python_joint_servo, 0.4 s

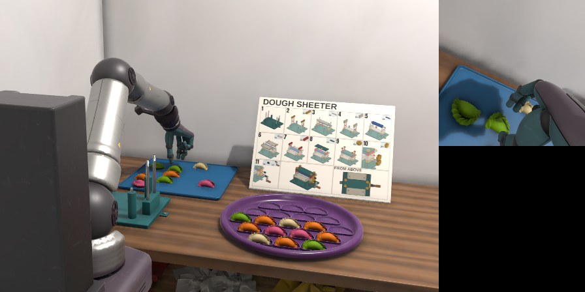R joints -13 53 -14 58 -2 35 23, 779 47 52, 0 0 -100, 97 -25 0, 40, tips 15 19 124, 24 75 126, 6 74 125, -10 40 66, -22 39 60. Torso joints 571. Base. Camera -701 -413 547, 94 20 -28, 22 -98 3
arm.servo_j([-0.220, 0.927, -0.252, 1.004, -0.039, 0.616, 0.404])
arm.gripper.move(0.040)
arm.move_thumb(0.015, 0.019, 0.124)
arm.move_index(0.024, 0.075, 0.126)
arm.move_middle(0.006, 0.074, 0.125)
arm.move_ring(-0.010, 0.040, 0.066)
arm.move_little(-0.022, 0.039, 0.060)
torso.move(0.571)
base.move(0.000, 0.000, 0.000)

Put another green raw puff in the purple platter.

arm.servo_j([-0.224, 0.969, -0.256, 1.017, -0.039, 0.564, 0.419])
arm.move_ring(-0.010, 0.040, 0.065)
arm.move_little(-0.021, 0.039, 0.060)
